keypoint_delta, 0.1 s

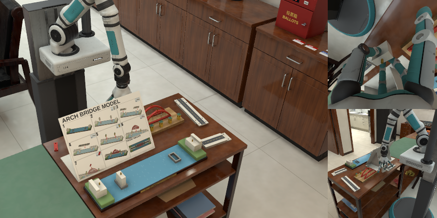R -161 1235 1702, 0 100 0, 38 0 -93, 20, tips 0 -18 145, 100 -33 140, 10 15 146, -10 15 145, -100 -32 140. Base. Camera 1310, 3 58 81, 100 -5 0

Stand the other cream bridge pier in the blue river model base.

R500481500506499485495499513t500514492i496502503m493490494r506490494l502501502 B500500500
